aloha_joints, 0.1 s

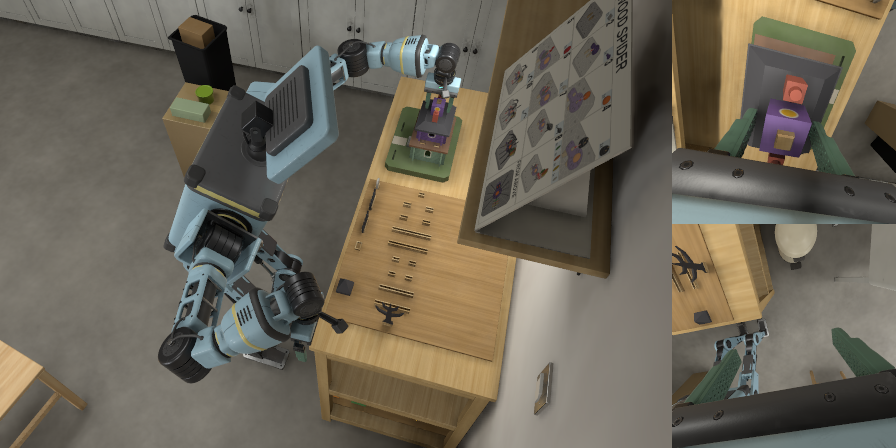R joints 170 77 -113 110 -66 115 -144, 357 -430 385, 1 1 -100, 0 -100 -1, 110. L joints 120 64 -86 68 89 -101 -87, 530 543 241, 0 -1 -100, -100 3 0, 64. Torso joints 435. Base. Camera 562 -924 1634, -15 54 -83, 97 25 -1
[2.100, 1.114, -1.498, 1.190, 1.558, -1.760, -1.524, 0.58, 2.965, 1.346, -1.967, 1.927, -1.156, 2.014, -2.507, 1.00, 0.435, 0.000, 0.000, 0.000]

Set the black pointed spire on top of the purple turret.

[2.111, 1.110, -1.493, 1.185, 1.557, -1.776, -1.526, 0.58, 2.965, 1.347, -1.968, 1.927, -1.156, 2.014, -2.508, 1.00, 0.435, 0.000, 0.000, 0.000]
